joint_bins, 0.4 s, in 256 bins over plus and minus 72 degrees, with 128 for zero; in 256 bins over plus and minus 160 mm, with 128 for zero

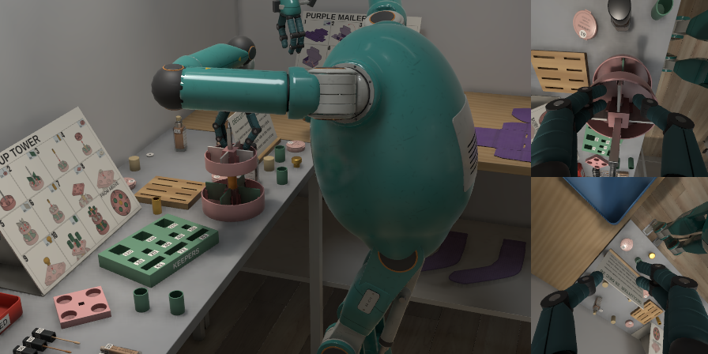R joints 98 100 -60 123 116 -100 -87, 338 -330 307, -1 0 -100, -72 69 1, 46, tips 0 -32 145, 12 31 147, -12 31 147. L joints 98 44 -72 124 -90 94 -80, 343 58 163, 7 8 -99, -100 0 -7, 36, tips 0 27 145, 12 -26 146, -12 -26 147. Torso joints 467. Base. Camera -414 1702 914, 35 -84 -42, -93 -37 -4

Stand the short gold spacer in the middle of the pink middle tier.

128 128 128 128 128 128 128 93 128 128 128 128 128 128 128 128 128 133 131 134 119 135 131 120 73 128 128 128 128 128 128 128 128 128 128 128 128 128
